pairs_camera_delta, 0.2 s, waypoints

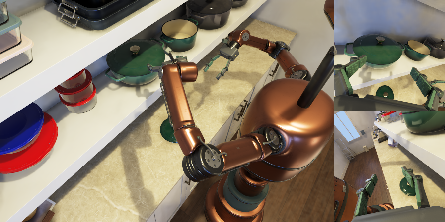R 263 -223 1353, -63 78 2, -65 -54 54, 85. L -18 -235 1123, -34 -33 88, 92 -32 24, 138. Camera 2357, -2 -63 -78

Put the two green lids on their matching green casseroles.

R: position x=-22 y=+43 z=+49 rotation rx=+1.2 ry=+2.5 rz=+3.1 | L: position x=+0 y=+0 z=+0
